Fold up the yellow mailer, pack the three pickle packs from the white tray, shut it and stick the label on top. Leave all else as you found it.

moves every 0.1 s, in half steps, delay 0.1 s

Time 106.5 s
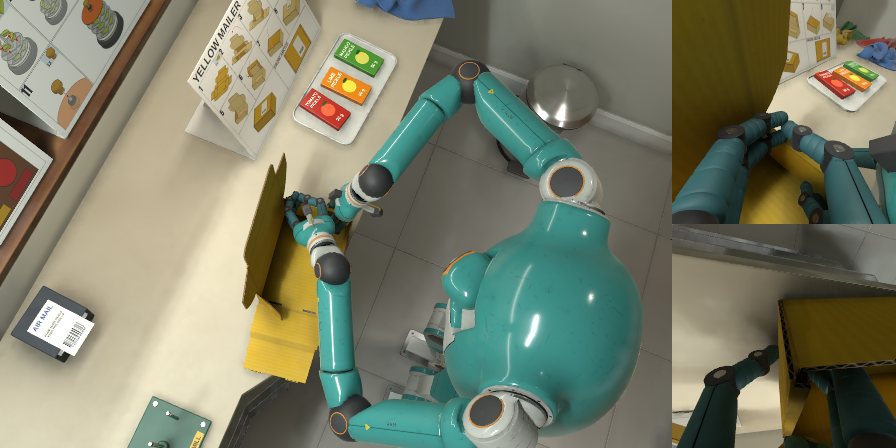C570 R528888389463593499482492402005t500487644i512510644m488509644e601821443 L511869391471548583593492537000t500505645i512496646m488498645e539861272

hold
hold
Rt500503499i500501502m500496498 L502532501
R501516503i500502502m500497499 L502534501
R501518503t500502500i500503503m500498500 L502536501
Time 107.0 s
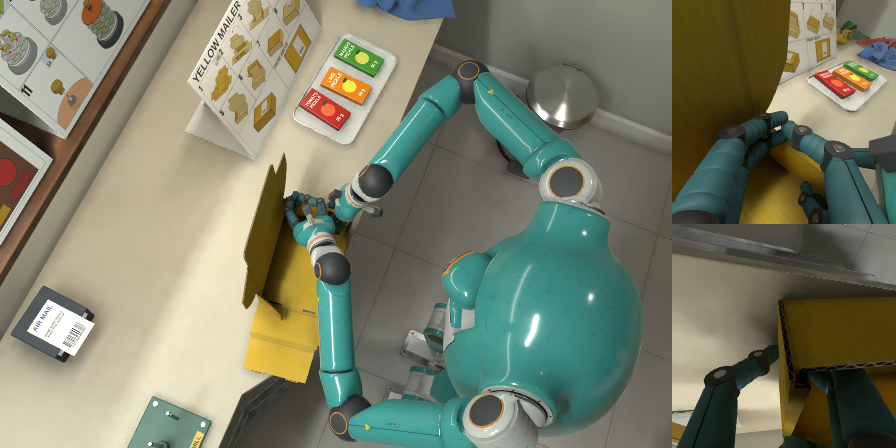C570 R528888389463593499482492402005t500487644i512511643m488510644e600821443 L511869391471548583593492537000t500505645i512496646m488498645e539861272

Ri500504503m500499500
Rt500503499i500501502m500501501
Rt500503499i500502502 L502536501
Rt500502499 Lt500500499
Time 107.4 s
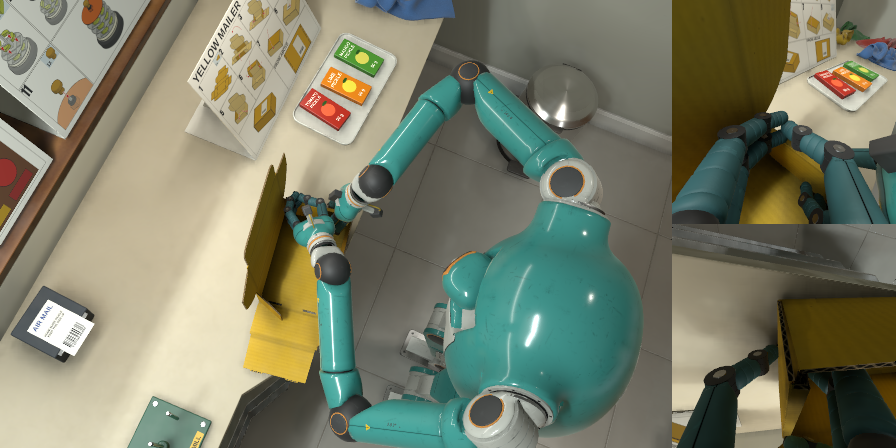C570 R528888389463593499482492402006t500487645i512510643m488510645e600821443 L511869391471547583593492537000t500505645i512496646m488498645e539861271

Rm500501500
Lm500499501
hold
L503534502t500499500
L503520502m500499501
L502504501
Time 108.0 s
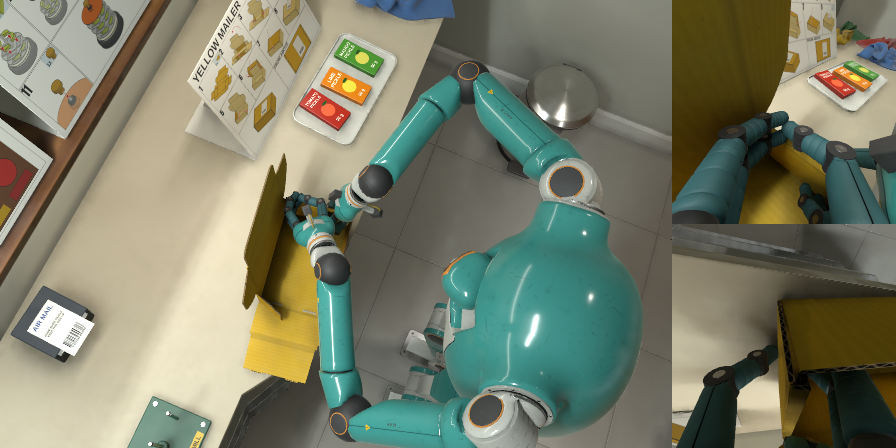C570 R528888389463593499482492402007t500486645i512510643m488511645e600821443 L511869391471548583593492537000t500506644i512497646m488497645e539861272

L502486501e486486503
L500474500
L499476502t500499500m500501500
hold
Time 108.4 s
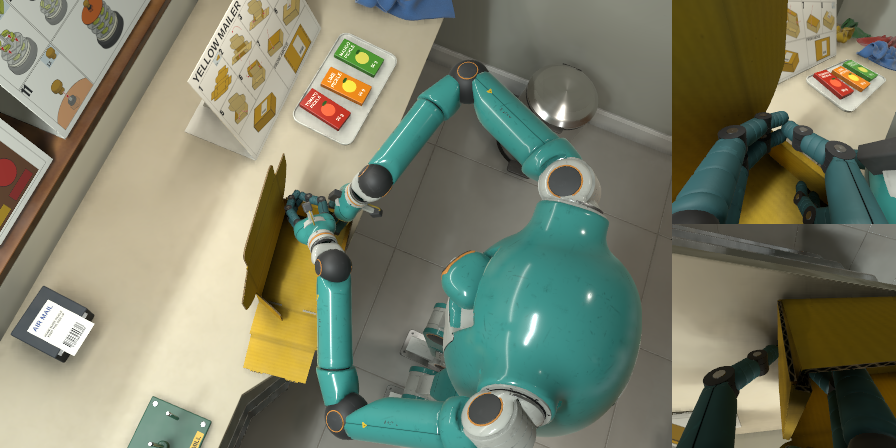C570 R528888389463593499482492402007t500486645i512511643m488511645e600821443 L512865391472550582593491537000t500506644i512497646m488496646e536859272

hold
hold
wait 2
L500506500
L499508502m500501499
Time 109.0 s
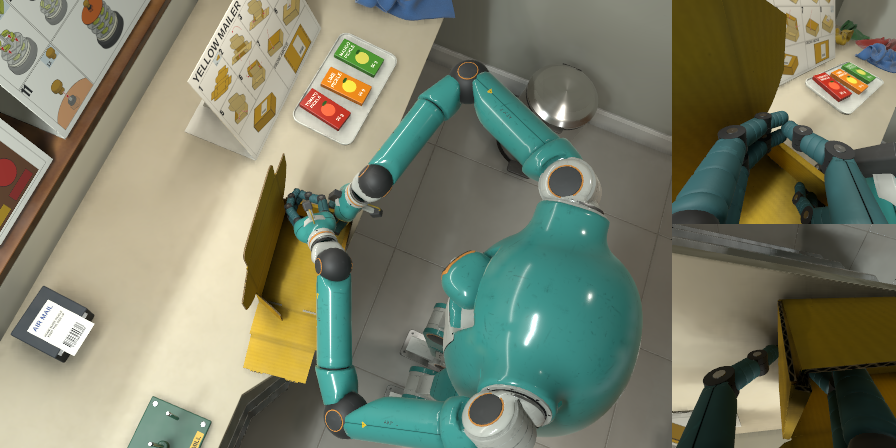C570 R528888389463593499482492402007t500486645i512511643m488511645e600821443 L512865391472550582593491537000t500506645i512497646m488497646e536859272

L499508502m500502499
Lt500498500
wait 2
R502514504
R502512504
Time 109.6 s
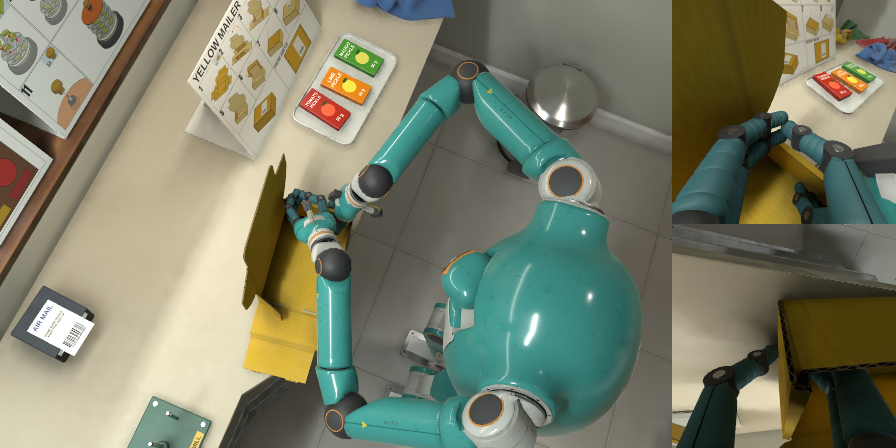C570 R528888389463593499482492402007t500487645i512511643m488511645e600821443 L512865391472550582592491537000t500505645i512496646m488497646e537859272

R502510504
R502508504t500501500i500501502
R501506503i500500501
R501504503t500499500i500500499
R501502503t500498500i500502500m500502500
Rt500498500
Ri500501500
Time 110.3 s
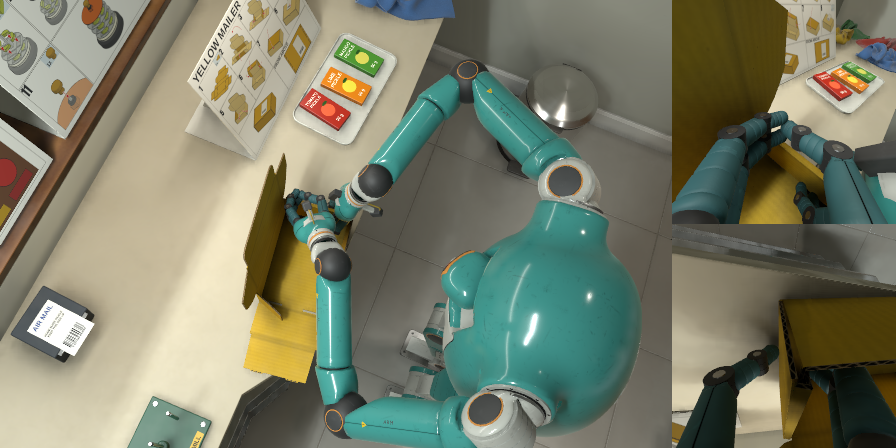C570 R528888390464593500482492402011t500485645i512513644m488513645e600821443 L512865391472550582593491537000t500505645i512496646m488497646e537859273

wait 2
R500502500
R500500500
R501498498
hold
Rt500498500m500501500
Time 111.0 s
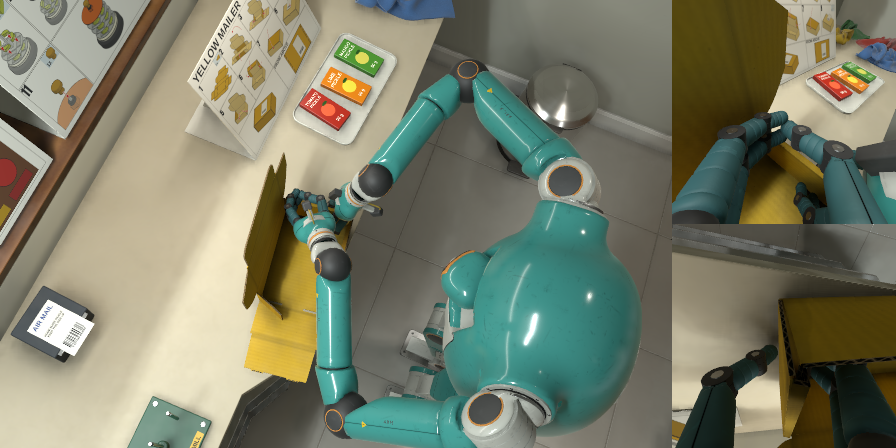C570 R528887390464593500482493402012t500484645i512513643m488513645e600821443 L512865391472550582593491537000t500505645i512496646m488497646e537859272

Ri500501502m500503501
Rt500498500i500502502m500503501
Ri500503502m500503501
Rt500499501 Lt500498499
Ri500502501
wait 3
Ri500501501
hold
Ri500502501
hold
hold
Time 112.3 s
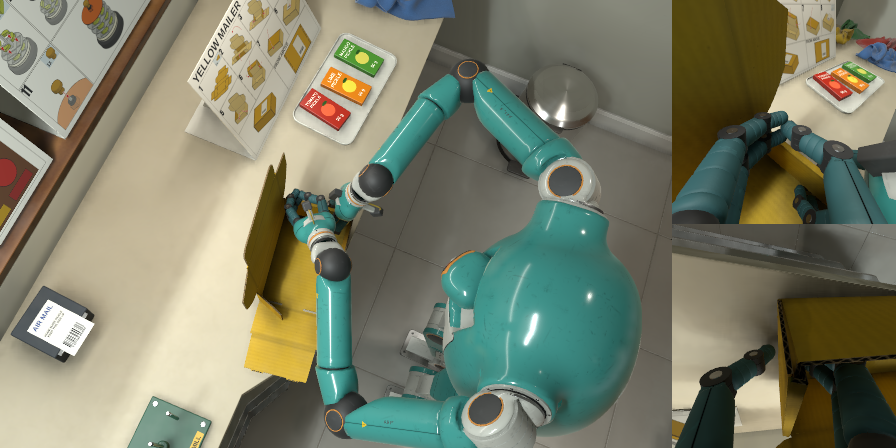C570 R528887390464593500482492402018t500482646i512517646m488517646e600821443 L512866391472550582592491537000t500505645i512496646m488497646e537859272

hold
Ri500503501
hold
hold
hold
Ri500504501
hold
hold
hold
R501502498
hold
hold
R500502500
hold
hold
hold
hold
hold
hold
hold
hold
hold
hold
hold
hold
hold
hold
hold
hold
hold
hold
hold
hold
Ri500502501
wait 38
Ri500501501
hold
hold
hold
Ri500502501
hold
hold
hold
hold
hold
hold
hold
hold
hold
Ri500502500
hold
hold
hold
hold
Ri500502501
hold
hold
hold
hold
hold
hold
hold
Ri500501501
hold
hold
hold
hold
hold
hold
Ri500502501
hold
hold
hold
hold
hold
hold
hold
hold
hold
hold
hold
hold
hold
hold
hold
hold
hold
hold
hold
hold
hold
hold
hold
hold
hold
hold
hold
hold
R500500500t500502499i500499500 L502500504484502495500
R500496500t500506498i500497499m500497499 L506498509467502492500
Rt500509497i500494498m500495498 L507494511461504491500
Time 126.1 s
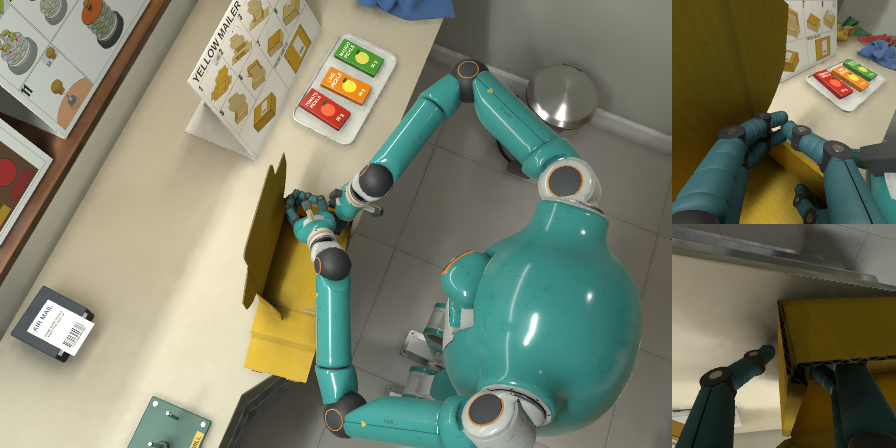C570 R529887389464593500482492402017t500483645i512517647m488517646e600821443 L512866392474557578593492537000t500505645i512496646m488497646e533855277

R499496502t500506498m500496499 L506500509461504491500
R500496500t500506498i500495499m500495499 L504502505467502492500
Rt500505498i500495499 L502502504475502494500
Rt500506498i500495499m500496499 L500508500486502496500
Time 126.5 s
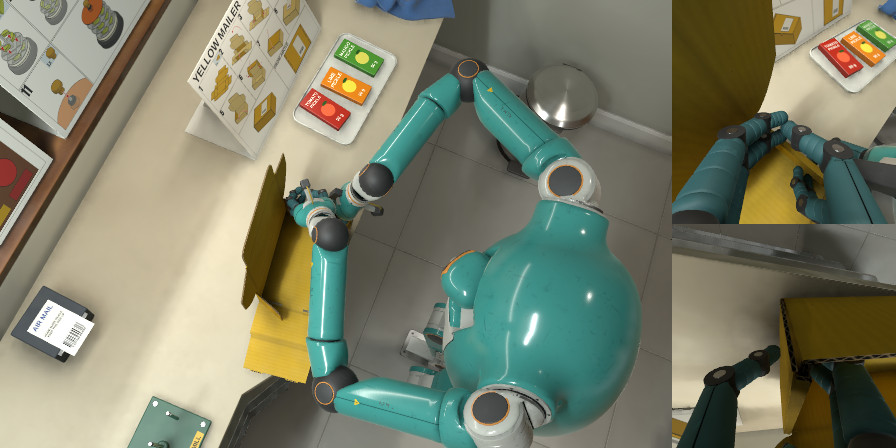C570 R529886389464593500482493402006t500489644i512513645m488512645e600820443 L513866393480576562593495537000t500505645i512496646m488497646e529845287

Rm500496499 L500514500
Ri500495498 L500518500
R500502500t500506498m500496499 L500516500
R500504500 L500516500
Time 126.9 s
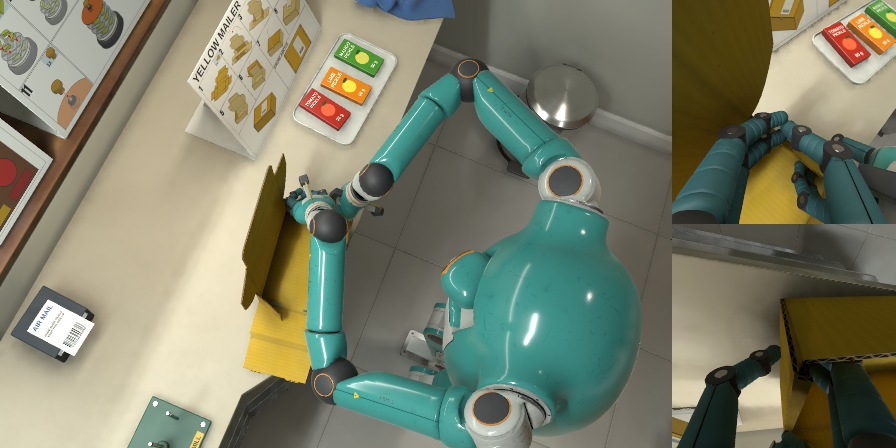C570 R529886389464593500482493402005t500489644i512512646m488512645e601820443 L513869393481579559593496536000t500505645i512496646m488497646e530845287

R500504500 L500520500m500501500
R500504500m500495499 L500524500
R498506499i500494499 L501528498
R499508502 L501532498t500498499m500499501
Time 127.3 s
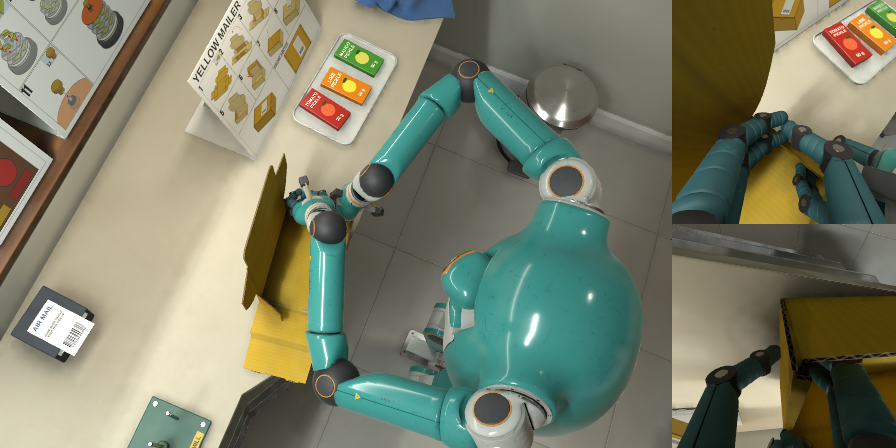C570 R529887389463593500482493402005t500489644i512512645m488511645e601821443 L513869393480578560593496536000t500505645i512496646m488499644e530846287

R499508502 L501534498t500499499
hold
L502534497m500498502
hold
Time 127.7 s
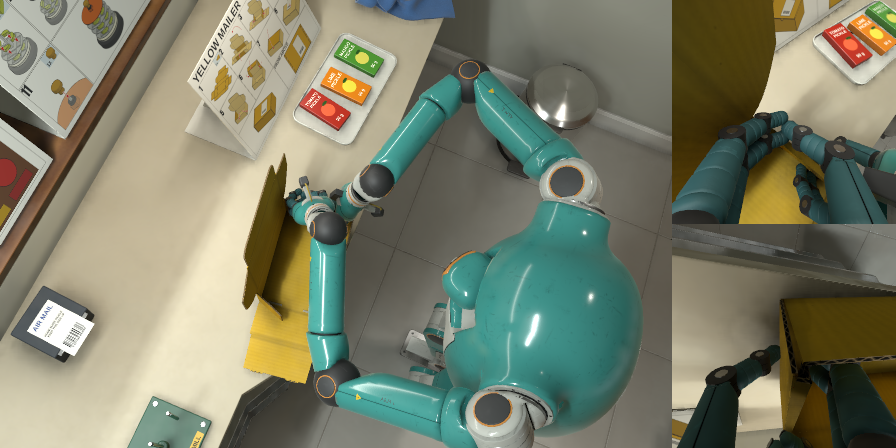C570 R529887389463593500482492402005t500489644i512512646m488511646e601821443 L513870393480577560593496536000t500506645i512496646m488499643e530846287

R499506502501500498500
hold
Lm500497503
L504530498
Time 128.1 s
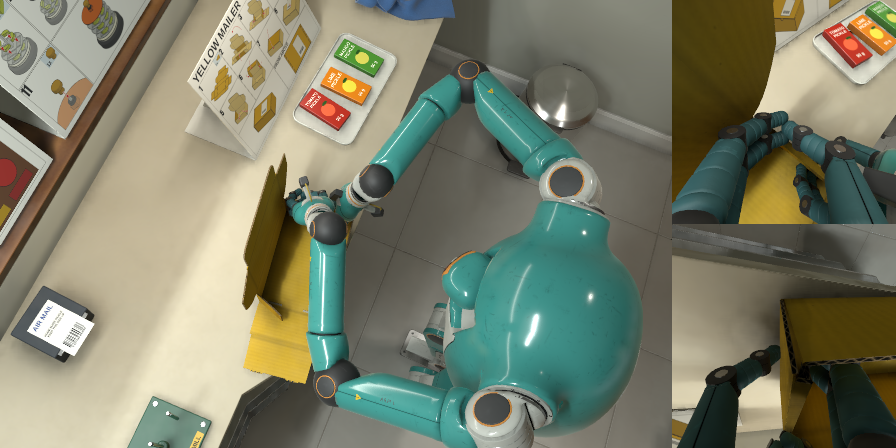C570 R529887389464593500482493402005t500489644i512512646m488511646e600821443 L513870393480577560593496536000t500506644i512496646m488499643e530846287

L502516497t500499500
L501500494e494492499
L500496493t500499499
L498496492
